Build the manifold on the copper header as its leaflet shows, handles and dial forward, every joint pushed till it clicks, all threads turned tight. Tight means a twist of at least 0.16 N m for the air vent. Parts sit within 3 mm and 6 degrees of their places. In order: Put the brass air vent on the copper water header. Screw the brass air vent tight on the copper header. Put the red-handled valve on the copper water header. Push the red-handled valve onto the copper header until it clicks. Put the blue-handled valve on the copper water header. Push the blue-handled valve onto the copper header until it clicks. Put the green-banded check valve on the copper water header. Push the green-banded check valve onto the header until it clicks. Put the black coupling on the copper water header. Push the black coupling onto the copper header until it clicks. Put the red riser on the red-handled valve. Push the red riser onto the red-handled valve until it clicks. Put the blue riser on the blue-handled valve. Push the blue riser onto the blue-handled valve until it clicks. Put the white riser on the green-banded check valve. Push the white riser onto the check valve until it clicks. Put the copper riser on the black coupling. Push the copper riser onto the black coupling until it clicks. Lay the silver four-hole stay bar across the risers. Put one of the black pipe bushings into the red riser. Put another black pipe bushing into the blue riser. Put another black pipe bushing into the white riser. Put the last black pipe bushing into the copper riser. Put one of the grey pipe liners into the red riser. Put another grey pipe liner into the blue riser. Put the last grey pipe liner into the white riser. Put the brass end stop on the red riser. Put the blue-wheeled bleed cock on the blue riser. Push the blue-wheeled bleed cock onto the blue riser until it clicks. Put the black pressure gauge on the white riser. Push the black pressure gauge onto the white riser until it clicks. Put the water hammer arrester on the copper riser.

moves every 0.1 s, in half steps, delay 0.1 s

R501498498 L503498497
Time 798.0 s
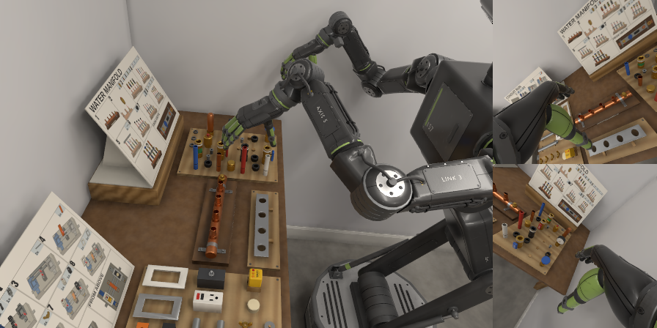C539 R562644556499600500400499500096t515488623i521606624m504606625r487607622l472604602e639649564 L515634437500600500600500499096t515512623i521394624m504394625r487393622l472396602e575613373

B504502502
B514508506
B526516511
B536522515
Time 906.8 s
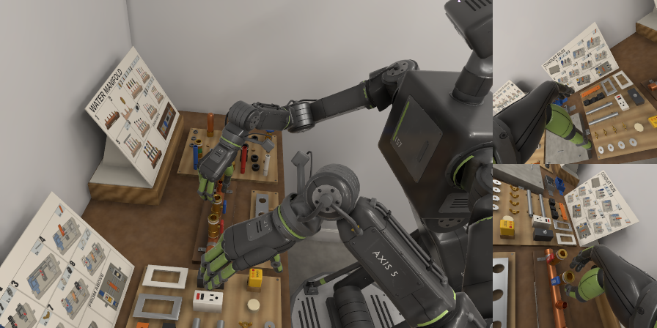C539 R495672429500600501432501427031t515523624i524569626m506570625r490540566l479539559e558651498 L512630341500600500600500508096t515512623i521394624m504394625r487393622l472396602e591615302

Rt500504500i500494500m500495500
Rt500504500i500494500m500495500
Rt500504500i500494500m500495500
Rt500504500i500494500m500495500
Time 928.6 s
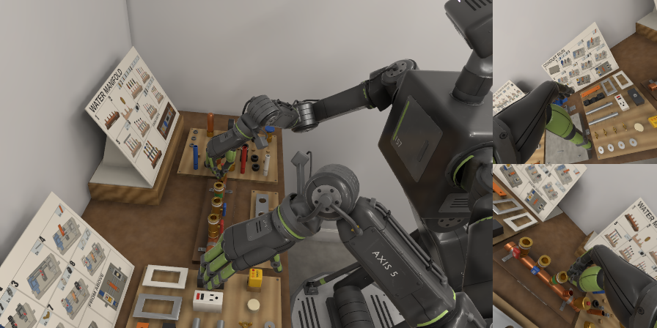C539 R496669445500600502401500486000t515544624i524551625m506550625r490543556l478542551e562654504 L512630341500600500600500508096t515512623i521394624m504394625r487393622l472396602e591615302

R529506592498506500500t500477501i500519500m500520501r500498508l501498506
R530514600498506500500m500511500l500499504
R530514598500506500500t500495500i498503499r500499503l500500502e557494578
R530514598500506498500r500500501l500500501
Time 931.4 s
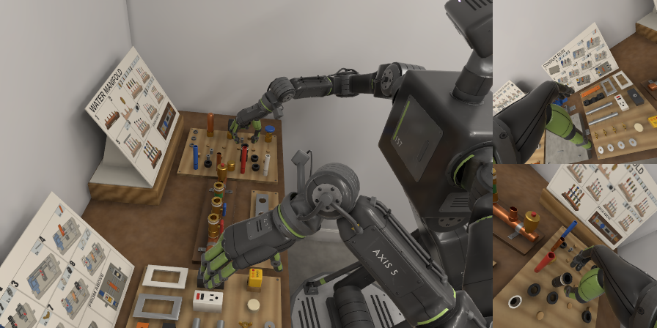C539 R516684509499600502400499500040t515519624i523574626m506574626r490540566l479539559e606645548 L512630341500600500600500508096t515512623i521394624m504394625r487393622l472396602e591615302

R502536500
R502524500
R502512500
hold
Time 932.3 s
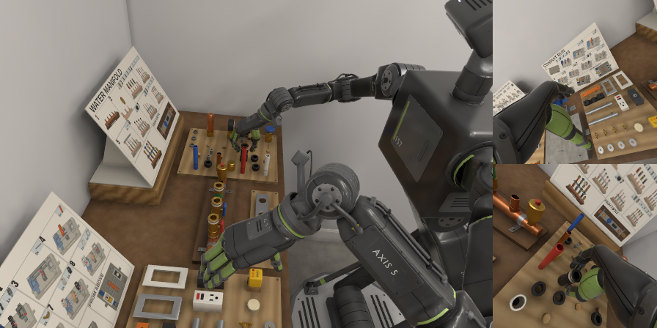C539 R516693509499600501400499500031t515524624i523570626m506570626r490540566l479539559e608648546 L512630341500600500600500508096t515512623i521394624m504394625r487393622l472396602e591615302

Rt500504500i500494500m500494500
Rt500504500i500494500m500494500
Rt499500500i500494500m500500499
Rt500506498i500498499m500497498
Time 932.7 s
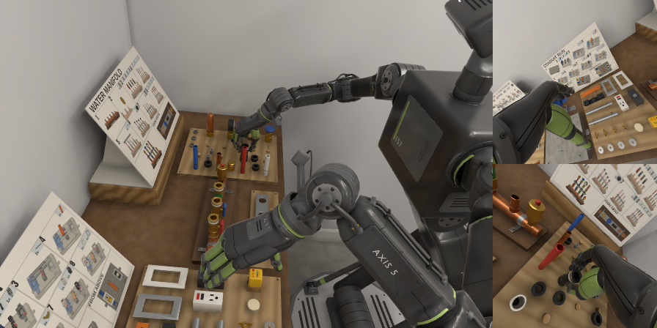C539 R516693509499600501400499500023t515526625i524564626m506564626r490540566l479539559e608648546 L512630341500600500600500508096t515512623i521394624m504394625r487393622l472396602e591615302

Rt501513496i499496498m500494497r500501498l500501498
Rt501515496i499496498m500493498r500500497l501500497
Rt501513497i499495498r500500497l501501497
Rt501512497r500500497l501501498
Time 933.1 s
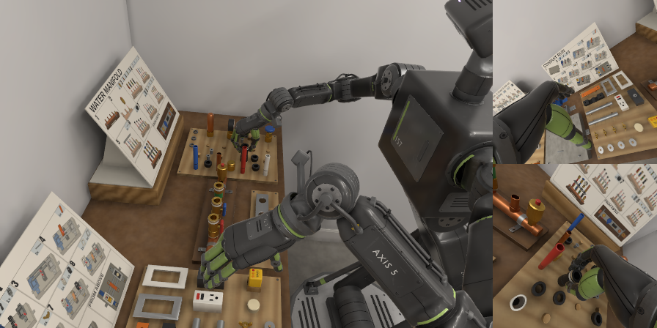C539 R516693509499600501400499500021t515528624i524563625m506564625r490540564l479539557e608648546 L512630341500600500600500508096t515512623i521394624m504394625r487393622l472396602e591615302

Rr500500497l501500498
Rr500500497l500500498
hold
R502496500r500501497l500500498
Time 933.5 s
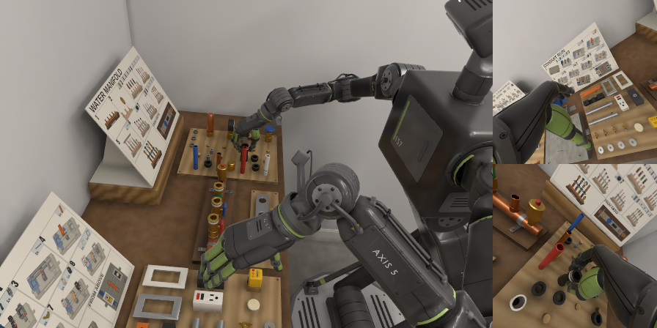C539 R516693509499600501400499500021t515528624i524562625m506564626r490540560l479540554e608648546 L512630341500600500600500508096t515512623i521394624m504394625r487393622l472396602e591615302

R502488500
R502480500r500501498l500501498
R502474500
R502470502
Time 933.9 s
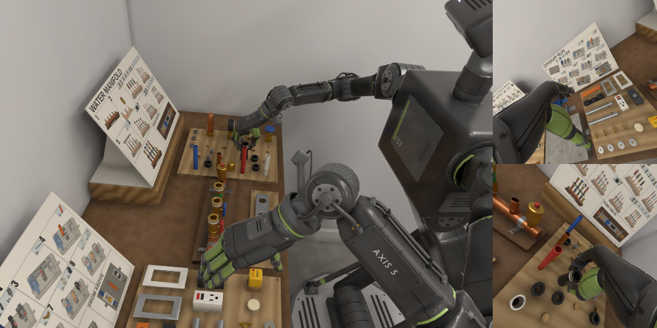C539 R516690509499600501400499500021t515528624i524562625m506564626r490541557l479541552e607647547 L512630341500600500600500508096t515512623i521394624m504394625r487393622l472396602e591615302

R502456502r500501499l500501499
R502442500
R499424496
R498410490r499501499
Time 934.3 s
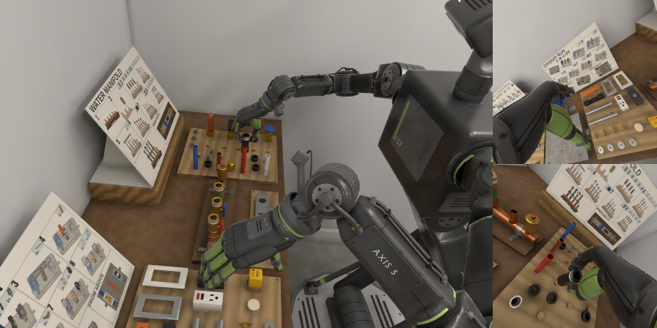C539 R516680509499600501400499500021t515528624i524562625m506564626r490542556l478542551e606644548 L512630341500600500600500508096t515512623i521394624m504394625r487393622l472396602e591615302

R491406475
R485412456502500498500
R477430435
R471450418m500492497
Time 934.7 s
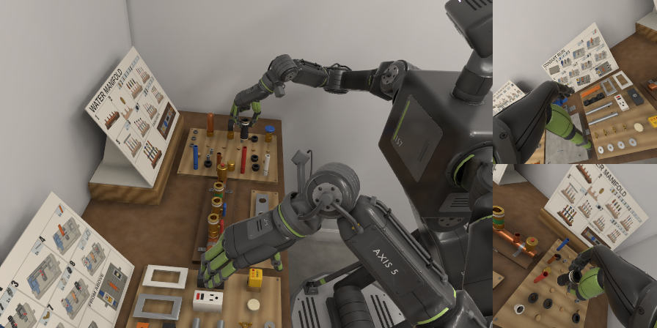C539 R513661502500600501400500500021t515528624i524562625m506564626r490543556l478542551e596641547 L512630342500600500600500508096t515512623i521394624m504394625r487393622l472396602e591615302

R467474409
R467492407
R467504405
R467510405
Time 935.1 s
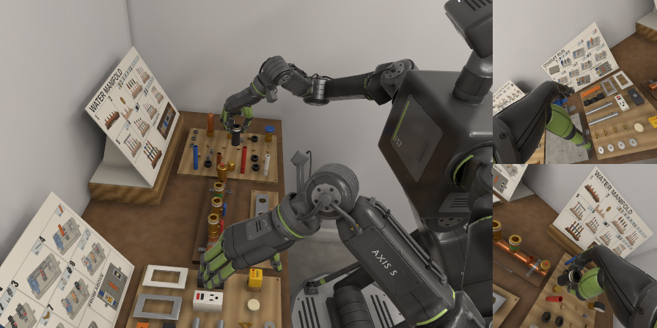C539 R506657485500600501400500500021t515528624i524562625m507564626r490543556l478542551e576646533 L511630341500600500600500508096t515512623i521394624m504394625r487393622l472396602e591615302

R467518407
R470528414t501512497
R479544437t501513497m499492497
R489554465t501514496i499494498m499491496
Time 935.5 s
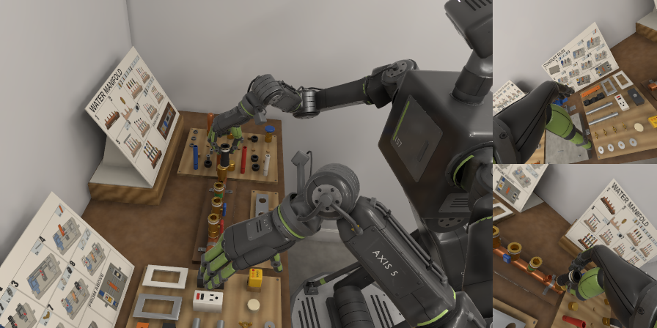C539 R499662464501600501400501500021t516528624i524562625m507564626r490543556l478542551e565649516 L512630341500600500600500508096t515512623i521394624m504394625r487393622l472396602e591615302

R497550486t502516495i499493498
R500534498t501514497i499494499m500492497
R502516502t501512497i499496499m500493497r500501500
hold
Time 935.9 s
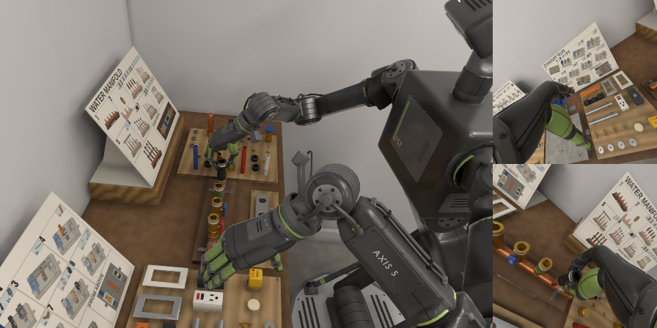C539 R497672459501600502400501500020t516528624i524562625m506564625r490543556l478542551e566654513 L512630341500600500600500508096t515512623i521394624m504394625r487393622l472396602e591615302

Rt500512497
R502498502500502500500m500493498
hold
hold
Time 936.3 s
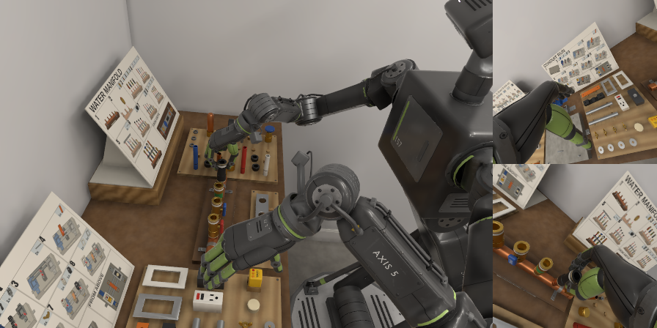C539 R497673459500600502400500501021t516528624i523563625m506564626r490543556l478542551e566654513 L512630341500600500600500508096t515512623i521394624m504394625r487393622l472396602e591615302

hold
hold
hold
R500498502
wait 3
R502500502502500502500
R502504500506500501500
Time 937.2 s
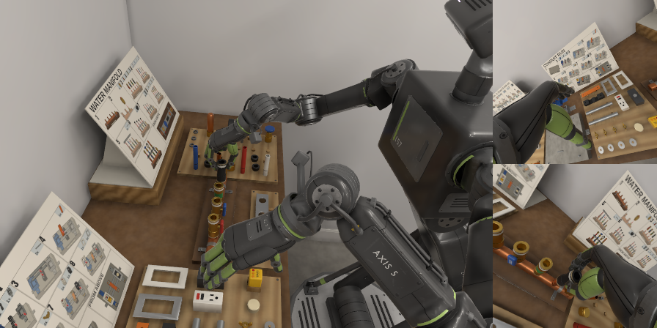C539 R497673459500600502400500501021t516528624i523563625m506564626r490543556l478542551e566654513 L512630341500600500600500508096t515512623i521394624m504394625r487393622l472396602e591615302

R502506498506500501500
R500508500504500501500
R500510502
R502510502
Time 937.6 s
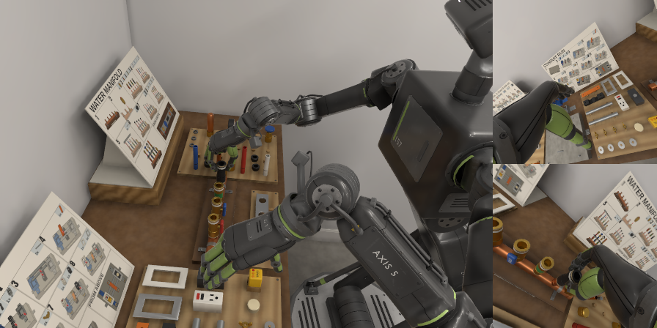C539 R497674459500600506400500501021t516528624i523563625m506564626r490543556l478542551e566654512 L512630341500600500600500508096t515512623i521394624m504394625r487393622l472396602e591615302

R502510502
R502508502
R502504502
hold
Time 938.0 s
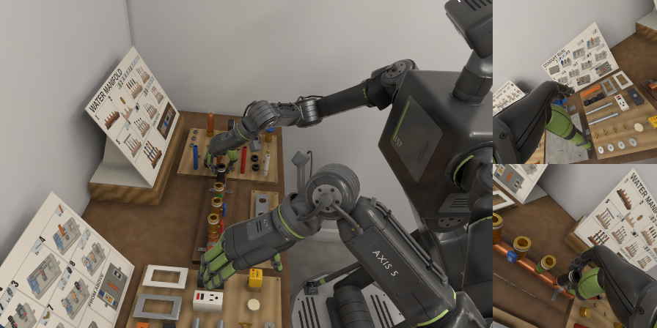C539 R496677459500600506400500501021t516528624i523563625m506564626r490543556l478542551e567655512 L512630341500600500600500508096t515512623i521394624m504394625r487393622l472396602e591615302

hold
R502502502
R502508502
R503510504
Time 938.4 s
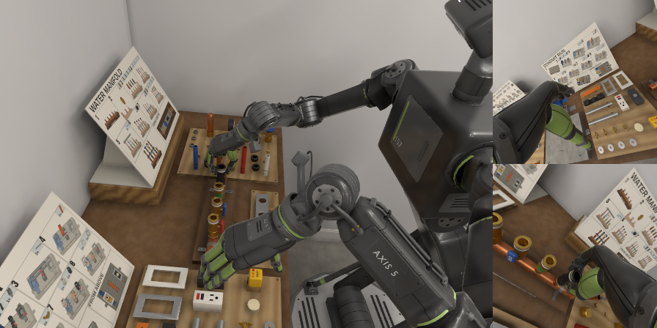C539 R497677459500600506400500501021t516528624i523563625m506564626r490543556l478542551e567655512 L512630341500600500600500508096t515512623i521394624m504394625r487393622l472396602e591615302

R503512504t499510498i500496499m500494498
Rt500503499i500499499m500498499
Rt500499500i500501500m500501500
Rt501497500i500504500m500503500
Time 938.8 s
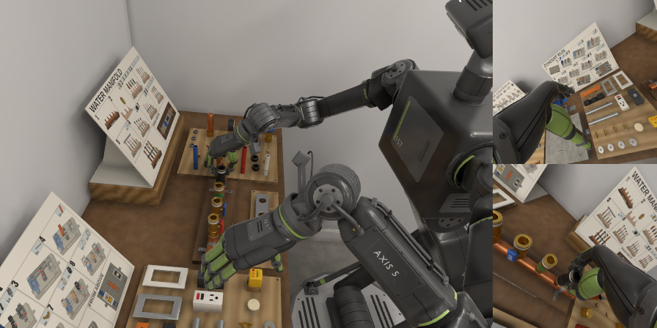C539 R497679459499600506400499501021t515527624i524562625m507564626r490543556l478542551e568656512 L512630341500600500600500508096t515512623i521394624m504394625r487393622l472396602e591615302

Rt501496500i500506500m500505500
R502500502t500493500i500509501m500508500r500498503l500498504
Rt499496500i500506501m500506500r500499503l500499503
Rt499499500i500503500m500503500r500498506l501498505
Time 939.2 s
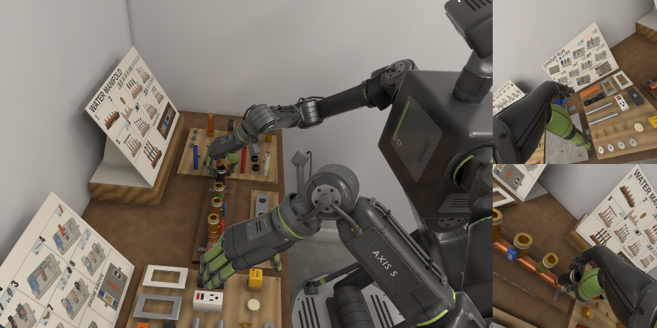C539 R497680459500600506400500501032t516522624i524569625m507570626r490543557l478541552e568656512 L512630341500600500600500508096t515512623i521394624m504394625r487393622l472396602e591615302

R502494502r500499503l501500503
R503482504498500500500l500500503
R503468505494500499500r500500502l500500502
R503464505494500499500r500501503
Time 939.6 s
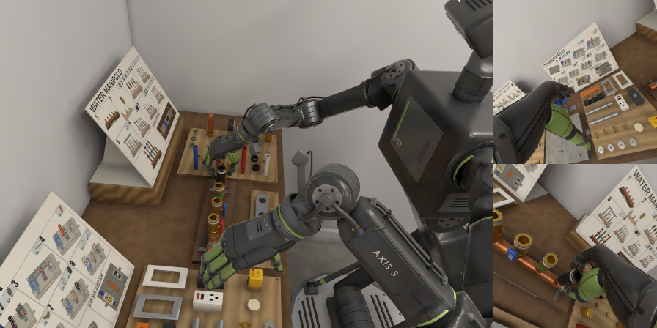C539 R497679459500600506400500501036t515521624i524572625m507573626r490541562l478540556e568656512 L512630341500600500600500508096t515512623i521394624m504394625r487393622l472396602e591615302

R503468504494500501500r500500502l501500502
R503480504r500500502
R502492502l500500501
Rr500499501l500499501
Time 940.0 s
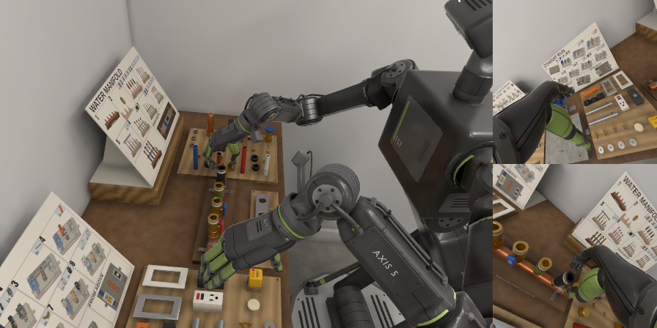C539 R497672459499600501400499501036t515521624i524572625m507573626r490541565l479540559e567654513 L512630341500600500600500508096t515512623i521394624m504394625r487393622l472396602e591615302

Rt500505500i500496500m500494500r500499501
hold
Rt500505500i500496500m500494500
Rt500504500i500496500m500494500
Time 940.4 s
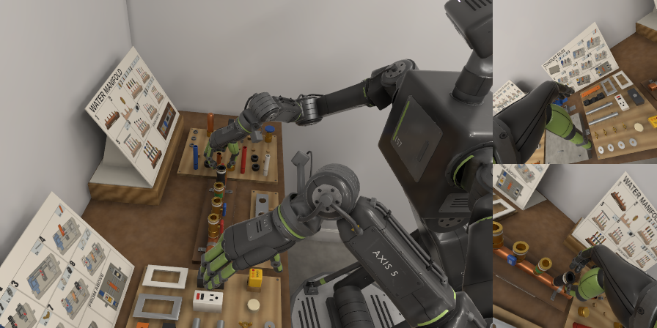C539 R497672459500600501400500501029t515525624i524569625m507568626r490540566l478539560e567654513 L512630341500600500600500508096t515512623i521394624m504394625r487393622l472396602e591615302

Rt500504500i500496500m500494500
Rt500504500i500496500m500494499
Rt500504500i500496500m500494499
Rt500504500i500496500m500495500
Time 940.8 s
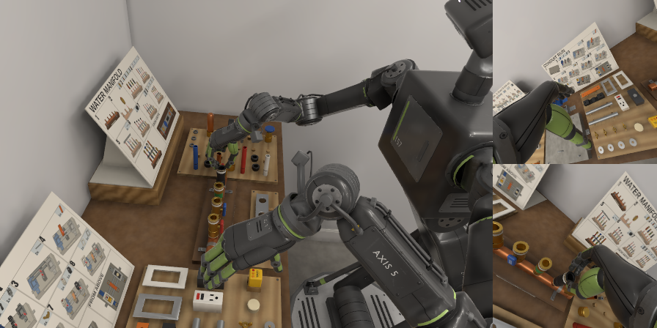C539 R497672459500600501400500501018t515530624i524564625m507561625r490540566l478539560e567654513 L512630341500600500600500508096t515512623i521394624m504394625r487393622l472396602e591615302

Rt500504500i500495500m500495500
Rt499504500i500495500m500495500
Rt499505500i500495500m500495500
Rt500505500i500495500m500496500
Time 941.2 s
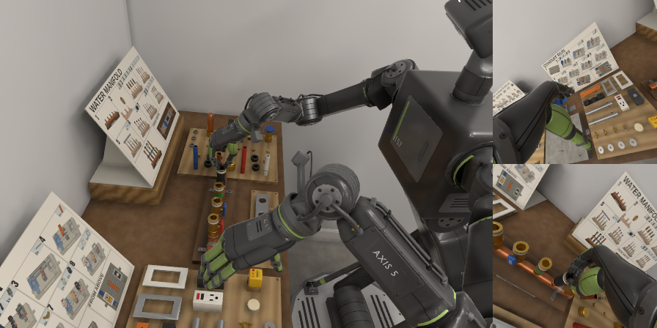C539 R497672459500600501400500501006t515535624i524558625m507554625r490540566l478539560e567654513 L512630341500600500600500508096t515512623i521394624m504394625r487393622l472396602e591615302

Rt500505500i500501500
Rt500505500i500502500
R502502502t500502499i499498499m500499499
R502514502t501507497i499493499m499496498r500500499l501500498e503500505
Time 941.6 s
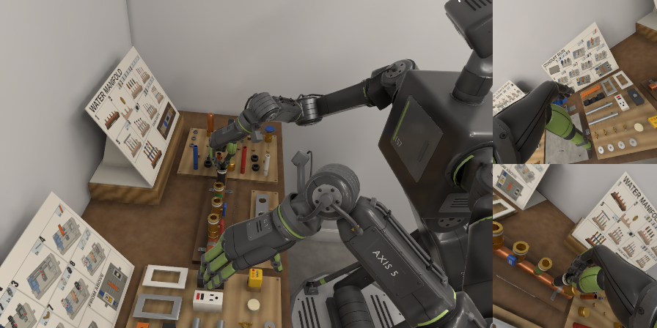C539 R497672459500600501400499501000t515540625i524557625m507551625r490540566l478539560e567654513 L512630341500600500600500508096t515512623i521394624m504394625r487393622l472396602e591615302

R503526504t501509496i499492498m499495497r500500497l501500497
R505532503t500506498i499496499m500497499
R507538503t500506498i499497499m500497500r500500497l500500498
R509544502t500508497r500501497l500501498
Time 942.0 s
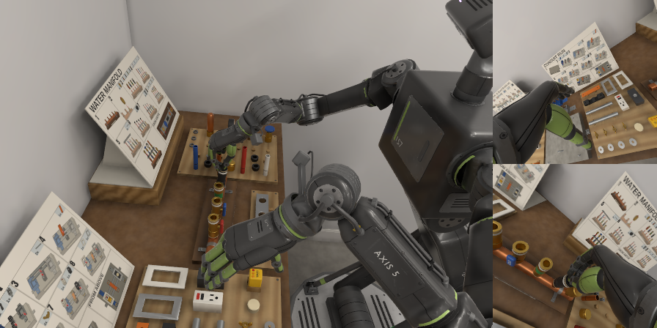C539 R496674459498600501400498501000t516542623i523551624m506547622r490540563l479539557e567655514 L512630341500600500600500508096t515512623i521394624m504394625r487393622l472396602e591615302

R511548504t500507498
R511548504t500505498i500500501m500501502l500501498
R511546504m500502503
R511532504t500506498
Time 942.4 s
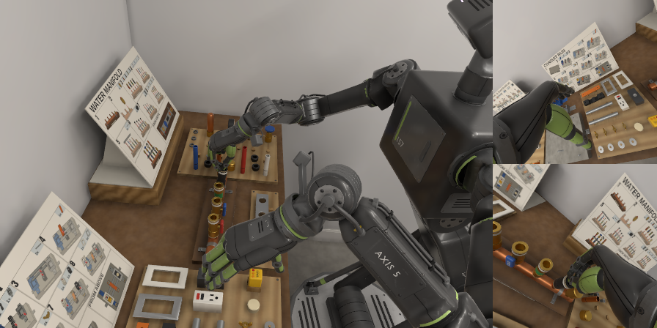C539 R496674459496600501400496501000t516541624i523550624m505545621r490541561l479540555e568655514 L512630341500600500600500508096t515512623i521394624m504394625r487393622l472396602e591615302

R511514506l500500501
R509500506i500500499
R507488505
R507486503t499505498i500498499m500499500l501500500
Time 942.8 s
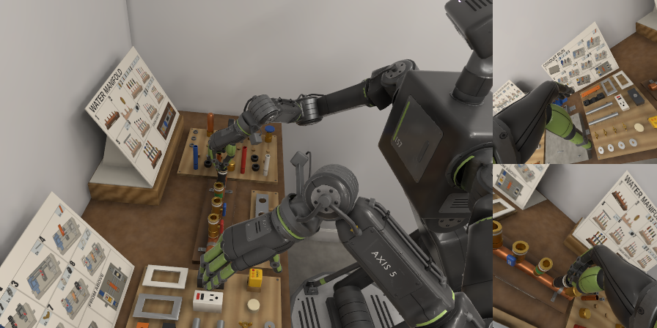C539 R496674459499600501400499501000t517543623i523552625m506547623r490541561l478540555e567654514 L511630341500600500600500508096t515512623i521394624m504394625r487393622l472396602e591615302

Rt499506498i499496499m500498499l501500499
Rr500501499
Rt500507497
Rt500508497i499496498m500498499r500501499l500500499
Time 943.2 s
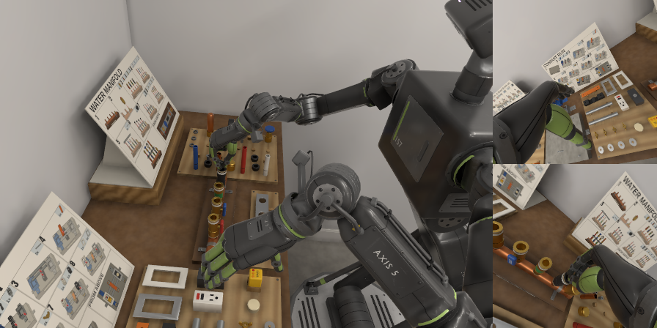C539 R497672459499600501400499501000t516543623i523552625m506547623r490541560l479540555e567654514 L512630341500600500600500508096t515512623i521394624m504394625r487393622l472396602e591615302

Rt500509497i499495498m500497499r500500499l500501499
R502498502t499502499i500499499m500500501r500501497l500501498
Rt499501500m500501501r500501498
Ri500499500r499500500l501500500
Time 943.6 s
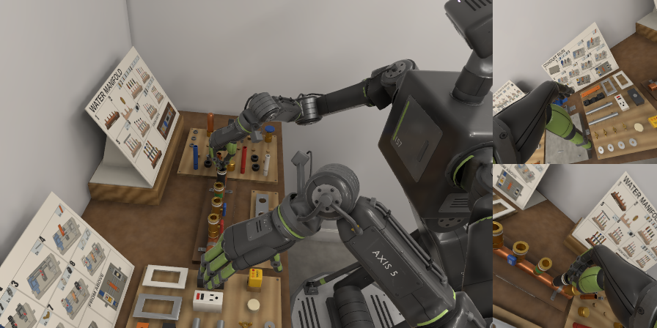C539 R497672459500600501400500501000t516542623i524552625m506548624r490542558l478541553e567654513 L512630341500600500600500508096t515512623i521394624m504394625r487393622l472396602e591615302

Rr500499502l500499502
R504496501r500499502l500499502
R506496501
R504510499r500500501
R504528501500500498500
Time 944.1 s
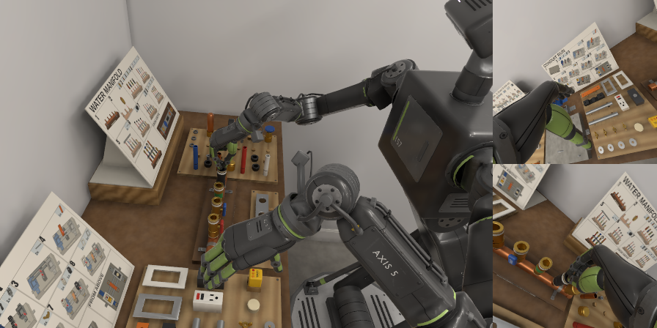C539 R497672459500600501400500501000t516542624i524553625m506548624r490541560l478540554e567654514 L512630341500600500600500508096t515512623i521394624m504394625r487393622l472396602e591615302

R504534501
R505542503t499504498i499498499m500499499
R505548505t500511496i498496498m500497498
R505542507t501516494i498493497m500495497r500501498l500501499
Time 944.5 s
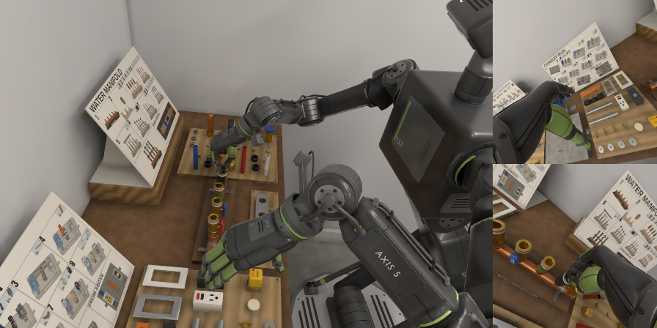C539 R497675459499600500400499501000t516542624i524552625m506548624r490541560l478540555e568656513 L512630341500600500600500508096t515512623i521394624m504394625r487393622l472396602e591615302

R507544507t501515494l501501498
R507542505r500501497
R505528505l500501498
R505508505
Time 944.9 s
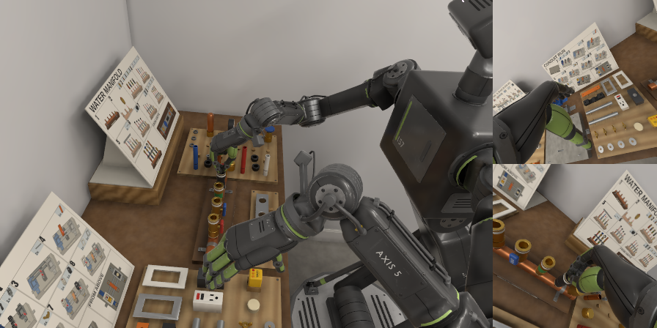C539 R497675459497600499400497501000t516543623i524553625m506547623r490542558l479541553e569656514 L512630341499600500600501508096t515512623i521394624m504394625r487393622l472396602e591615302

R507490505r499501498
R507474505l500500499
R504470501
hold
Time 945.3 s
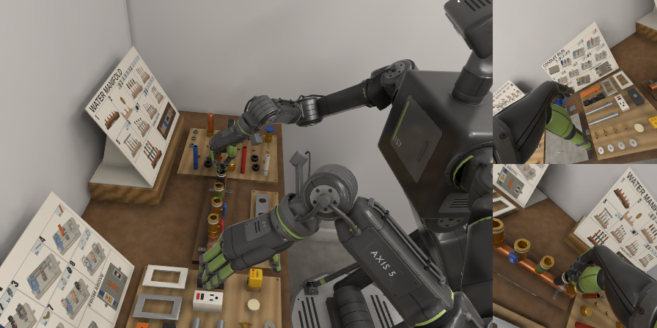C539 R497673459500600501400500501000t517544623i524552625m507547623r490543556l478542551e567655513 L511630341500600500600500508096t515512623i521394624m504394625r487393622l472396602e591615302

hold
hold
Rt499506498i499496499m499499500r500501498l500501499
Rt499500500i500499500m499502501r500500499l500500499
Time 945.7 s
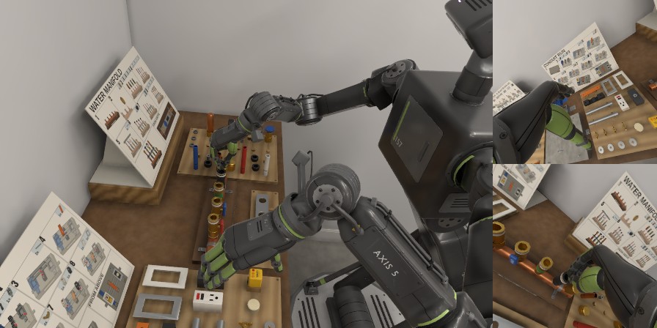C539 R498672459500600501400500501000t517544623i524552625m507547623r489543556l478542551e566654513 L512630341500600500600500508096t515512623i521394624m504394625r487393622l472396602e591615302

R503492504t499500500i500499500r500499502l501499501
R503480505i500499500r500498504l501498503
R509470516t499499500i499500500m500502501r500499502l501499501
R520466537t499493500i500506500m501509501r500500502l500500501e506484531
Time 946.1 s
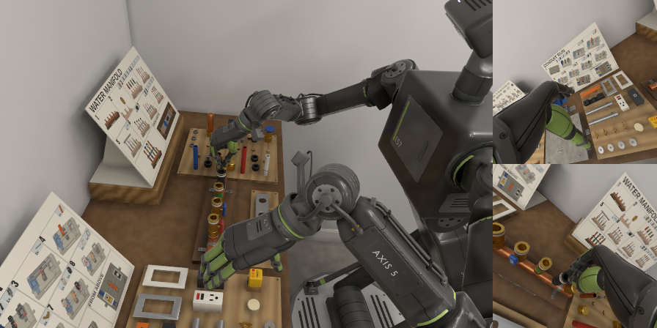C539 R498670459500600501400500501000t516543624i524553626m505549624r490542557l478541552e566653513 L512630341500600500600500508096t515512623i521394624m504394625r487393622l472396602e591615302

R532472559500502502500t499485500i500513500m501517501r500499506l501499505e523484553
R543486581500504502500t499484501i500515500m501518501r500499505l500499504
R548496594500504500500i500511500
R550500596m500505500r500500502l500500502
